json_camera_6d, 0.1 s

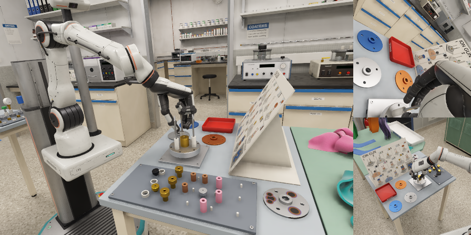R 16 29 752, 24 96 15, 83 -29 48, 17, tips 21 48 177, 34 86 178, 9 85 178, -14 57 94, -30 55 85. Base. Camera 373, -7 -94 -33
{"arm": {"position": [0.016, 0.029, 0.752], "rotation": [-0.505, -0.010, 0.863, 0.828, -0.287, 0.481], "gripper": 0.017, "thumb": [0.021, 0.048, 0.177], "index": [0.034, 0.086, 0.178], "middle": [0.009, 0.085, 0.178], "ring": [-0.014, 0.057, 0.094], "little": [-0.030, 0.055, 0.085]}, "base": [0.000, 0.000, 0.000]}

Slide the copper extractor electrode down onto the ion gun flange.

{"arm": {"position": [0.013, -0.010, 0.738], "rotation": [-0.505, -0.011, 0.863, 0.829, -0.286, 0.481], "gripper": 0.017, "thumb": [0.021, 0.048, 0.177], "index": [0.034, 0.086, 0.178], "middle": [0.009, 0.085, 0.178], "ring": [-0.014, 0.057, 0.093], "little": [-0.030, 0.055, 0.084]}, "base": [0.000, 0.000, 0.000]}
